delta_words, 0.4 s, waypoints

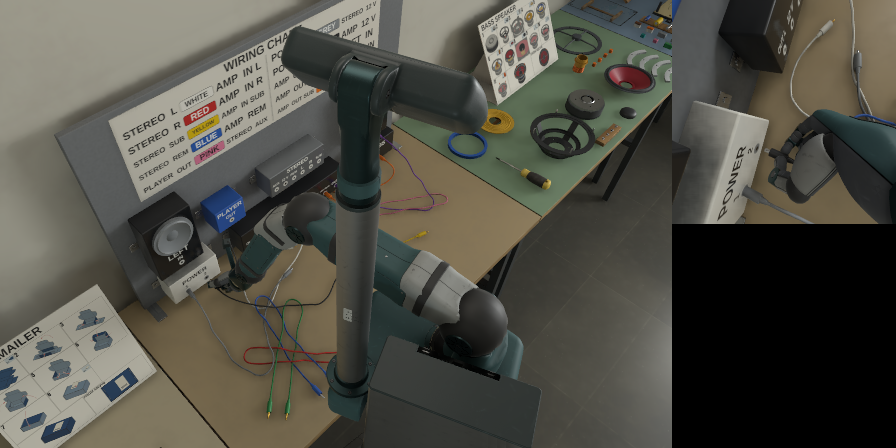R -337 1279 840, -86 51 0, 45 76 46, 0, tips 20 35 106, 19 56 108, 7 45 63. Base. Camera 1326, 0 77 64, 100 0 0

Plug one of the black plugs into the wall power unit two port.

R left 3 away 3 tipaway 2 ccw 4 tipright 1 close 1t501505498i501495497m500500500 B500500500
